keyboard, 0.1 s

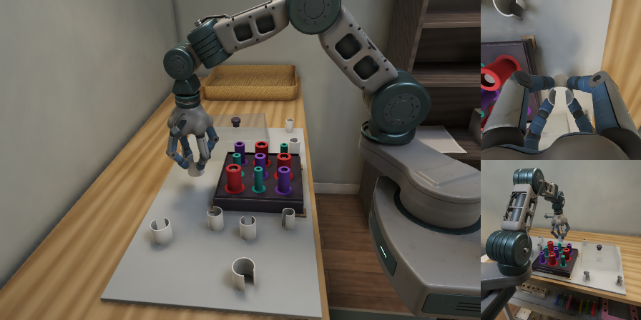R -139 439 724, -3 100 4, -58 -5 81, 38, tips 0 -28 157, 28 0 157, 0 29 157, -30 0 157. Base. Camera 552, -2 52 85, 100 4 0

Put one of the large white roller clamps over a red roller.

> d17 r14 w5 i1 e1 j1 x15
